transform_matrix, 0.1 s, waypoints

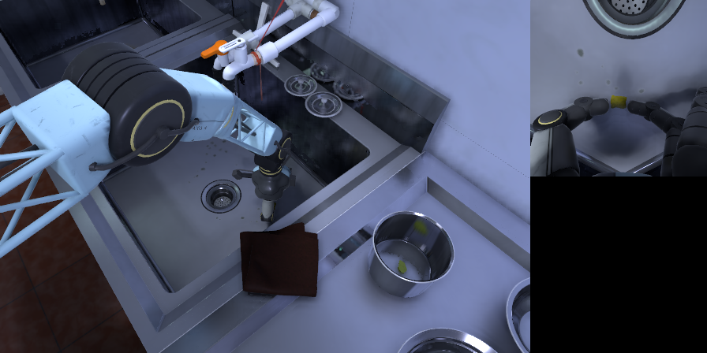R 836 190 3, 0 0 -100, 75 66 0, 28, tips 0 -27 158, 30 124 157, 0 24 160, -30 125 157. Camera 477 -278 945, 35 48 -80, 79 -62 -3
matrix: -0.659 0.752 0.002 0.836 0.752 0.659 -0.004 0.190 -0.004 -0.001 -1.000 0.003; gripper: 0.028; thumb: 0.000 -0.027 0.158; index: 0.030 0.124 0.157; middle: 0.000 0.024 0.160; ring: -0.030 0.125 0.157

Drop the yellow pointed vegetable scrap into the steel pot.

matrix: -0.659 0.752 0.010 0.836 0.752 0.659 -0.001 0.190 -0.007 0.006 -1.000 0.001; index: 0.030 0.124 0.158; middle: 0.000 0.025 0.160; ring: -0.030 0.124 0.157
